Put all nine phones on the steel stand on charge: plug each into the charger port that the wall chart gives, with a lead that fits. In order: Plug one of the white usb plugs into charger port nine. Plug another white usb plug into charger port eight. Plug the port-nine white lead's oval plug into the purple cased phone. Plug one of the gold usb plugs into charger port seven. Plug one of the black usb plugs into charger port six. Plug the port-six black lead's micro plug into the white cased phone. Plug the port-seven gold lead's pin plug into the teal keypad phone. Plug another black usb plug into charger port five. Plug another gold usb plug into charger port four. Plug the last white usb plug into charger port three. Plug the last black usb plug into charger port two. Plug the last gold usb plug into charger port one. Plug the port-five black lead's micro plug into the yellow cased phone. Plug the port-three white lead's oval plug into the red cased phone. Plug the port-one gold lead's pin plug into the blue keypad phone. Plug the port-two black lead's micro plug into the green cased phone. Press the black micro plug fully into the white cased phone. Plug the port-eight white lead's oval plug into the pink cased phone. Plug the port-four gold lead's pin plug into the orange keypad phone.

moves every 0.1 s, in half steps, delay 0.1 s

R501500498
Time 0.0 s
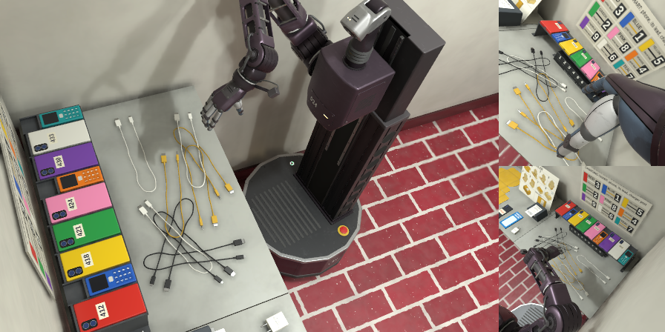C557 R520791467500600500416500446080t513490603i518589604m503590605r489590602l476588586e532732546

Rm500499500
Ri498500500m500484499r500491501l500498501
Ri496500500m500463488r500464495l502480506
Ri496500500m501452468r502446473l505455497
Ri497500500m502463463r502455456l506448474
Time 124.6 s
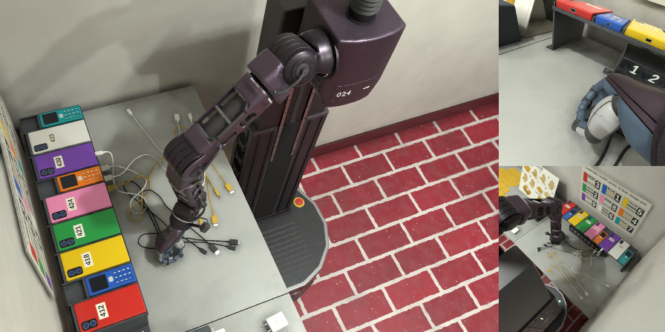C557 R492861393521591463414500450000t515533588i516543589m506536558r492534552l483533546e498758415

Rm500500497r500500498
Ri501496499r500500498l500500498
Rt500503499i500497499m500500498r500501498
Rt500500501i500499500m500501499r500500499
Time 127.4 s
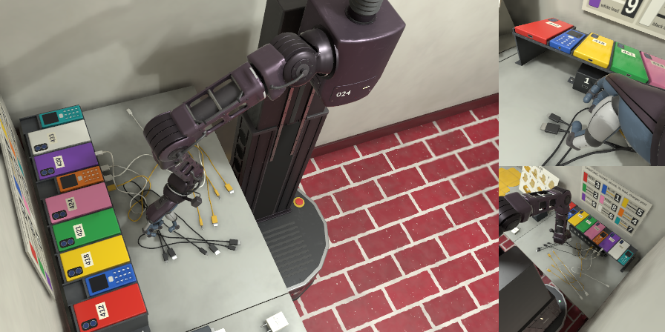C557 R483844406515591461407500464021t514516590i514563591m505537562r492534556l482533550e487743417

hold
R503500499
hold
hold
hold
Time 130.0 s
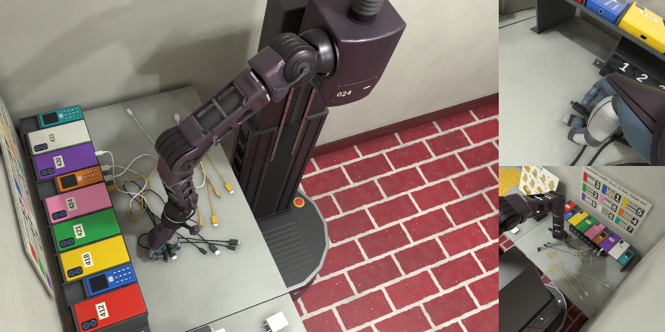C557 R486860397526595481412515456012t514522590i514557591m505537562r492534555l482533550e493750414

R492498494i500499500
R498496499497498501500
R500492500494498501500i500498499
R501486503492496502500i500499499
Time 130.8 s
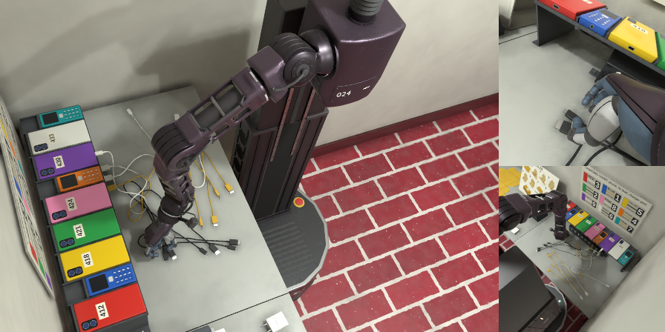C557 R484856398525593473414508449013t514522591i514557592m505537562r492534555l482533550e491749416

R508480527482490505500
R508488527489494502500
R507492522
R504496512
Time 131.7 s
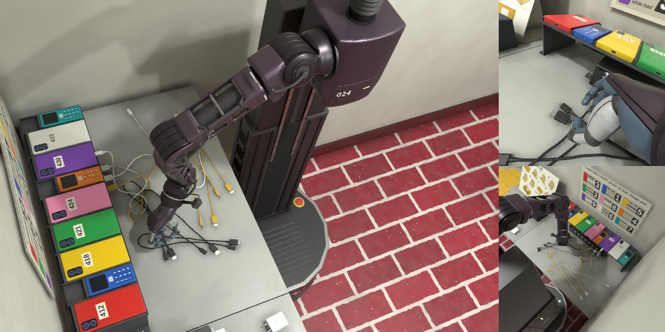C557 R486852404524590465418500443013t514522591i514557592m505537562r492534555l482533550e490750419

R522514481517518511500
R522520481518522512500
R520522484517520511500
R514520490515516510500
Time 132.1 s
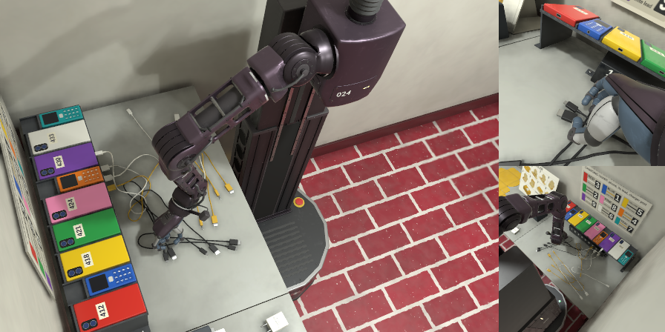C557 R489855401514595472412499453013t514522591i514557592m505537562r492534555l482533550e492750416

R509520494510512507500
R504520498507508504500
R506518499
R503512499
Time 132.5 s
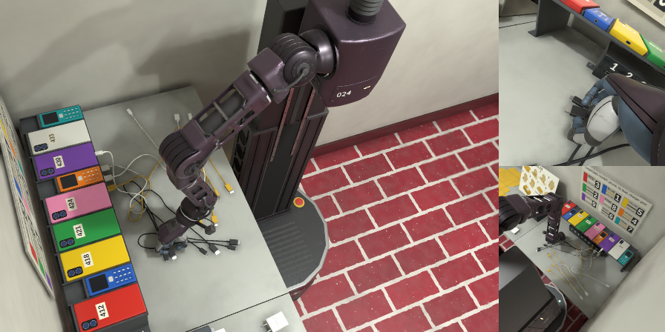C557 R490859400507597478408498461013t514522591i514557592m505537562r492534555l482533550e496754414

R503508502
R506506506
R509508511
R509508511i500500502
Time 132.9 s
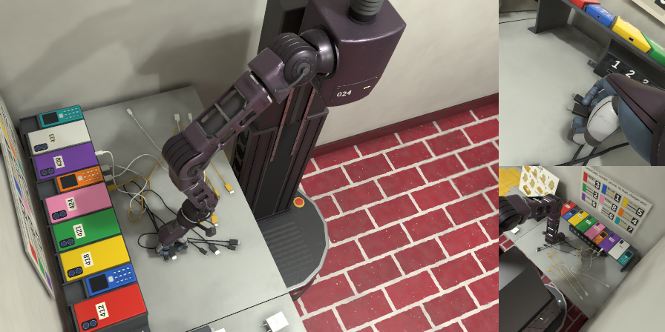C557 R491861400506597478408498462012t514522591i514557590m505537562r492534555l482533550e497755414

R509508511
R508506510
Ri499501503
hold
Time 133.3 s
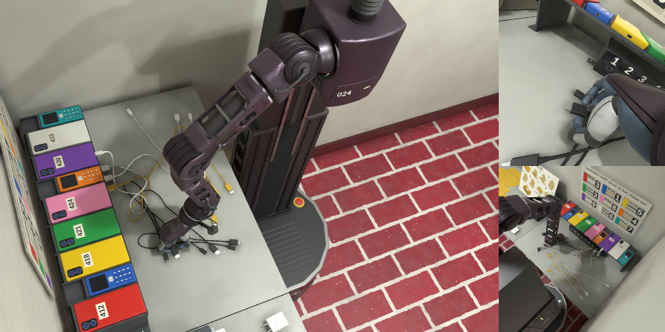C557 R492861401506597478408497462012t514522591i515556591m505537562r492534555l482533550e497756414

hold
R502504501
hold
Rt500503500i500496500
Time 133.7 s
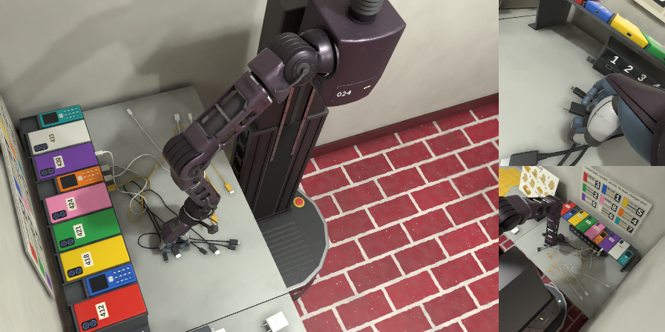C557 R492861402506597479408498462012t514522590i514556593m505537562r492534555l482533550e497756414

Rt500505500i501494499
Ri501494499
Ri501494499
Rt500499499i500498499
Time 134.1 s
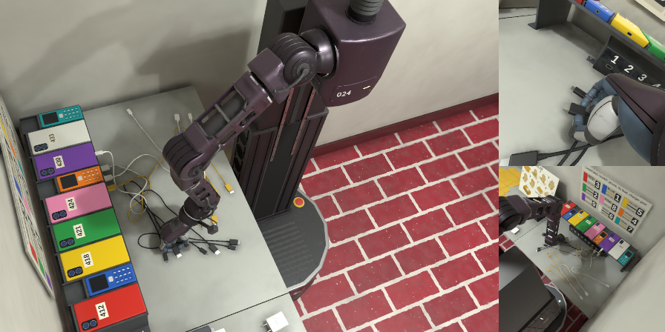C557 R492862402507597479408498462006t514525591i515552592m505537562r492534555l482533550e497756414

Rt500503498i501494497m500500499r500500499l500500499
Rt501508496i502491495m500500497r500500497l500500498
Rt501510496i502490495l501500498
Rt501510496i502490495m500500497l501500498
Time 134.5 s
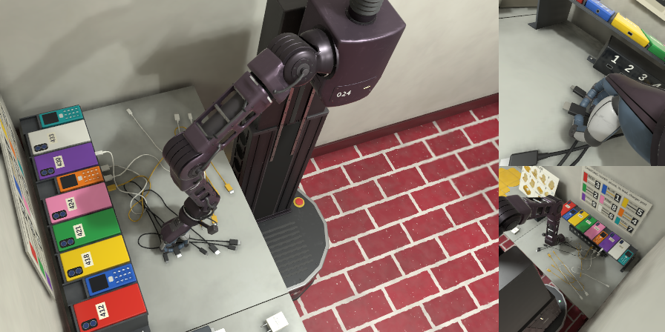C557 R492862402507597479408498462005t515525590i515550591m505537560r492534553l482533549e497756414

R503498499493500496500m500500497r500500498l501501498
R502498501484500492500r500500498
R502498501479500488500i501489495m500500497r500500498l500500498
R501498503479500488500
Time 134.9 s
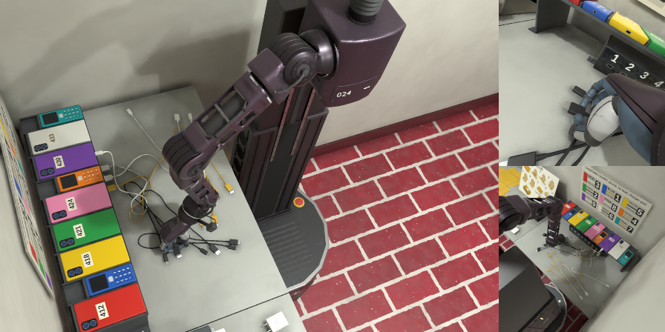C557 R492862402511595472408499462005t515526590i516550592m505537557r492534551l483534547e497757415

R502494501484500492500t500510495i502489494m500500498r500500498l500500498
R503488499m500500498r500500498
R503478499496500499500
R503468499e487474491
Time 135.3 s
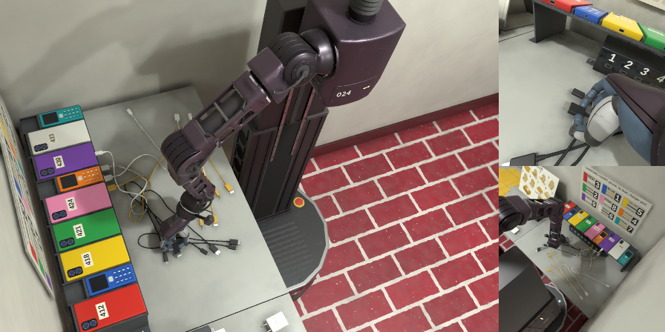C557 R492860402515592463408500462005t515526590i515550592m505537554r492534549l482533545e496757417

R500454500498500499500m500501499r500501499l500501499e479462488
R500444500498500499500
R500442500497498498500
R502444501
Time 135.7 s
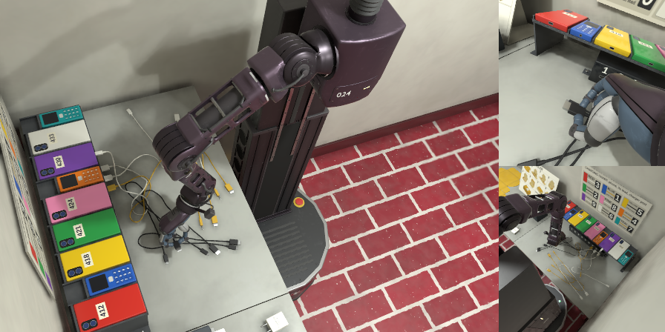C557 R492850402516591462408500462005t515526590i515550592m505538553r492535548l482534544e492750416

R503462499498500499500r499501499l500501499
R503484499
hold
hold
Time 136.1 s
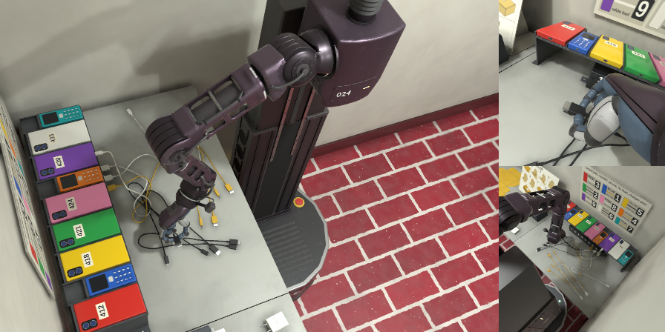C557 R492844402516591461408500462005t515526590i515550592m505538553r491536547l482535543e488744416

hold
B502500494
B506499483
B512499468
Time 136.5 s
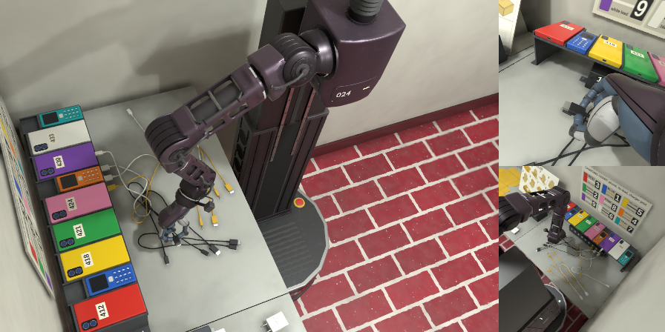C557 R491844402516591461407500463005t515526590i515550592m505538553r491536547l482535543e488744416

B517498455
B521497444
B524496435
B526496430
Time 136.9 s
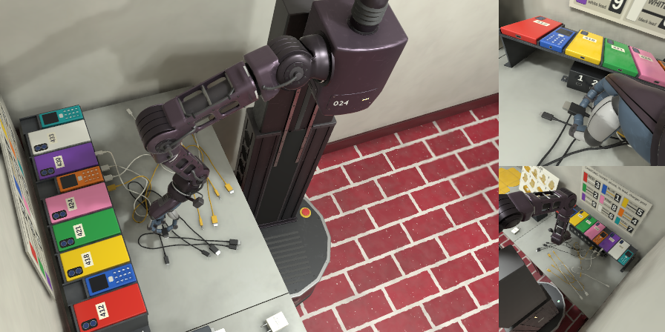C557 R482844408510591459403500477005t515526590i515550592m505538553r491536547l482535543e482744422

B526496428
B526496428
B525496432
B523497439
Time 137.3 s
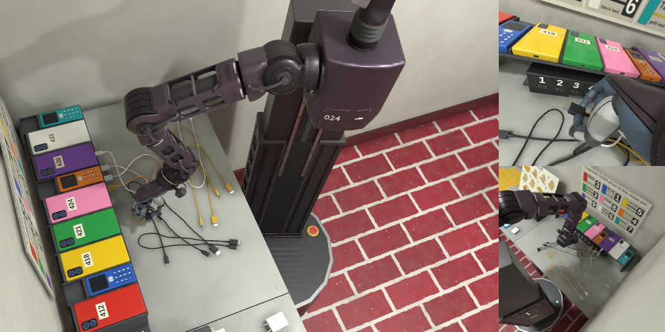C557 R471844420501591458400500498005t515526590i515550592m505538553r491536547l482535543e473744433

B519497448
B514498460
B510499473
B505500488
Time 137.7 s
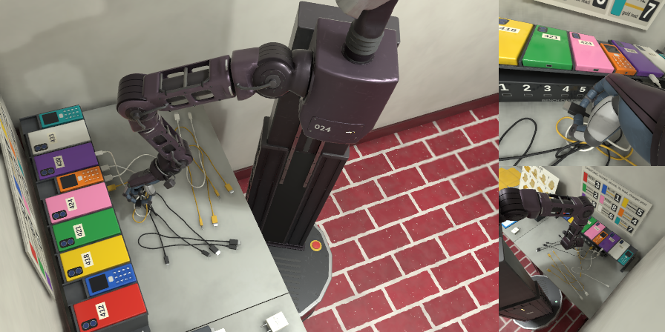C557 R464844429495591458401501513005t515526590i515550592m505538553r491536547l482535543e468744443

hold
hold
hold
hold
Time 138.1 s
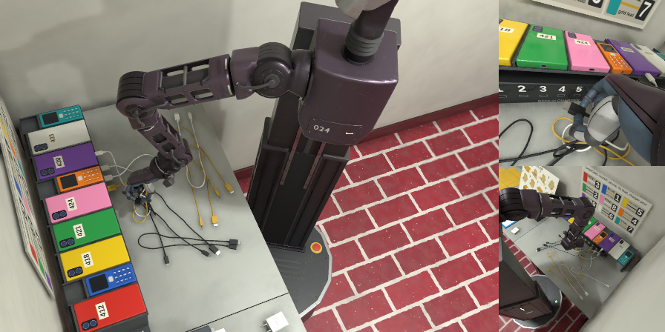C557 R464844430494591458401500514005t515526590i515550592m505538553r491536547l482535543e468744444

R498504502500508500500
R498506508500518500500
R497508514500528500500
R497508516500536500500
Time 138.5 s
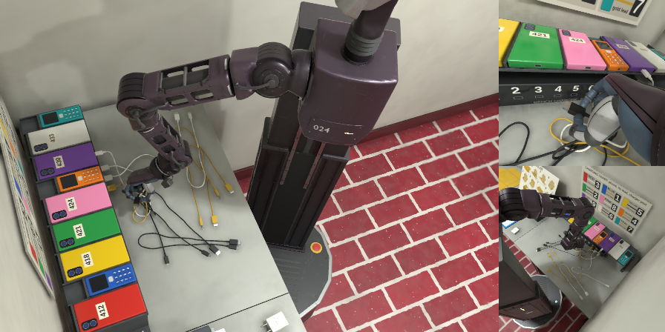C557 R463845431491591459402501522005t515526590i515550592m505538553r491536547l482535543e468744444

R497510516500538500500
R497510518502540500500
R497508518502538502500
R497508516500538502500
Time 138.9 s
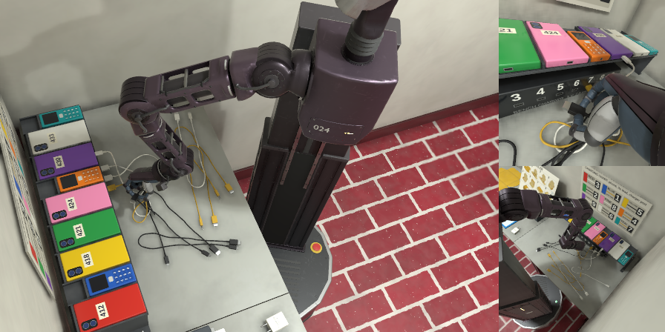C557 R462847435480591463412501548005t515526590i515550592m505538553r491536547l482535543e469747443

R495510516500538500500
R493512514500538500500
R491512514502538500500
R489514511500538500500
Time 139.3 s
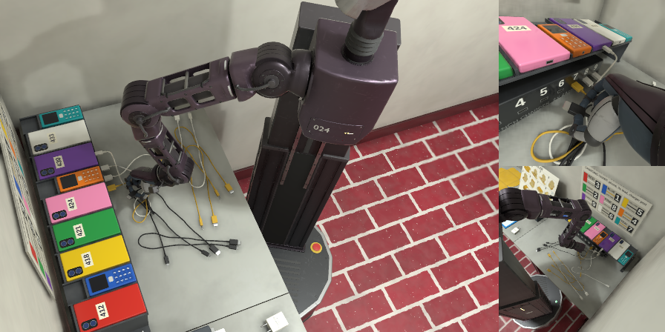C557 R460849438471590469428500569005t515526590i515550592m505538553r491536547l482535543e470749442

R485516509500538500500
R484518505500538500500
R480520501502534500500
R478520497500528500500
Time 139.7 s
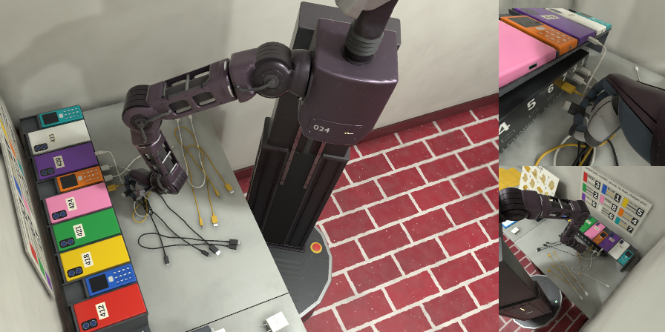C557 R456853440463590478450501586005t515526590i515550592m505538553r491536547l482535543e471751440

R476520495500518500500
R476518493500510500500
R486510493
hold
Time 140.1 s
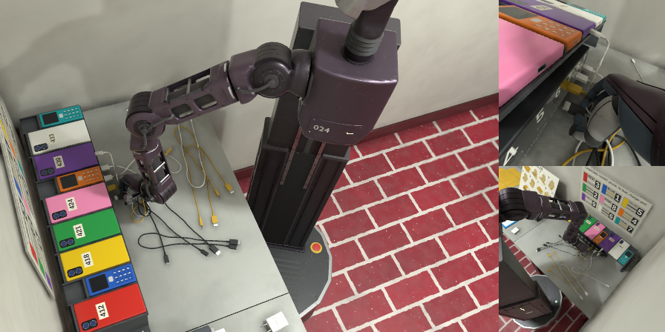C557 R451857440461591483460500592005t515526590i515550592m505538553r491536547l482535543e473754438

R500500498500500500500
hold
hold
hold
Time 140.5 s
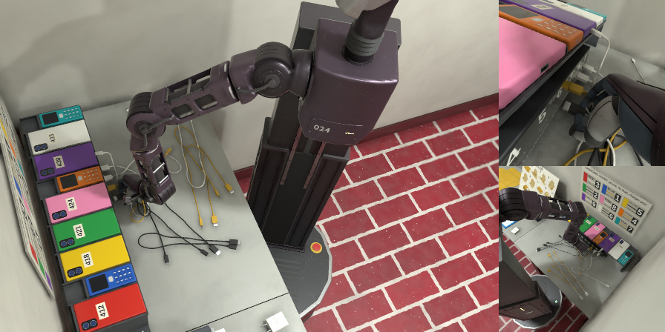C557 R451857439461591483461500592005t515526590i515550592m505538553r491536547l482535543e474754438

hold
hold
hold
R500496496506504496500
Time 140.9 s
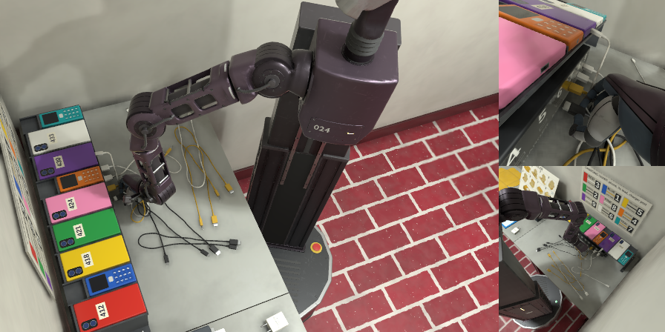C557 R451857439461591483460500592005t515526590i515550592m505538553r491536547l482535543e474754438

R498494494511508491500
R498496494511508491500
R500498498508506494500
R502498498
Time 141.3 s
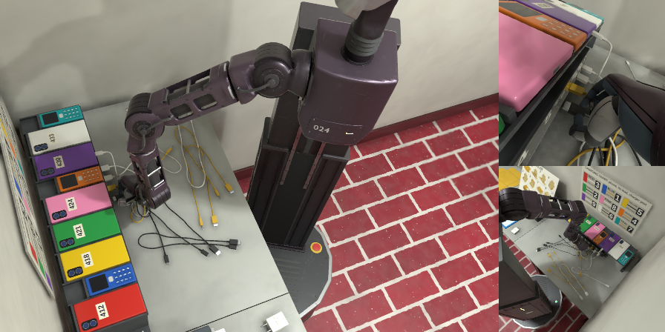C557 R451857439465593490465497594005t515526590i515550592m505538553r491536547l482535543e473754437

hold
hold
hold
R500498500502504496500
R496496498506506494500
